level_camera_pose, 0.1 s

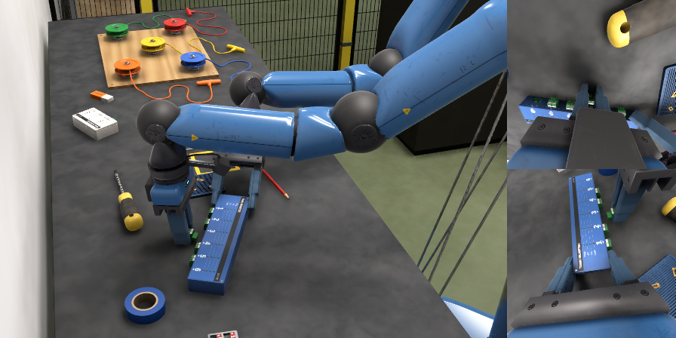R -36 693 957, -12 71 -70, -99 0 17, 60. L -123 700 869, 12 99 -2, 18 0 98, 15. Base. Camera 1565, 0 54 84, 100 0 0
R491673489488571430401500517060 L469675467512599498518500598015 B500500500

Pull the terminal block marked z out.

R491674489488571430401500517050 L469675467512599498518500598000
